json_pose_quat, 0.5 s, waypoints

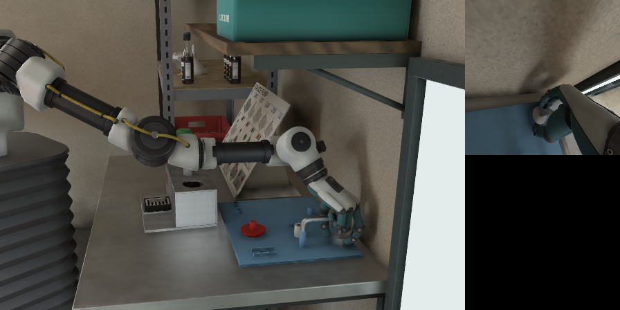R 460 -743 32, 0 0 -100, 23 -97 0, 34, tips 15 22 125, 24 71 126, 6 71 125, -10 40 66, -22 39 60. Base. Camera -421 -1267 517, 69 67 -29, 70 -72 0
{"arm": {"position": [0.460, -0.743, 0.032], "rotation": [0.000, 0.993, 0.115, 0.002], "gripper": 0.034, "thumb": [0.015, 0.022, 0.125], "index": [0.024, 0.071, 0.126], "middle": [0.006, 0.071, 0.125], "ring": [-0.010, 0.040, 0.066], "little": [-0.022, 0.039, 0.060]}, "base": [0.000, 0.000, 0.000]}

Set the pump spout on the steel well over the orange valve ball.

{"arm": {"position": [0.460, -0.744, 0.045], "gripper": 0.015, "thumb": [0.016, 0.040, 0.120], "index": [0.023, 0.060, 0.123], "middle": [0.006, 0.060, 0.122], "ring": [-0.010, 0.040, 0.061], "little": [-0.020, 0.039, 0.054]}}
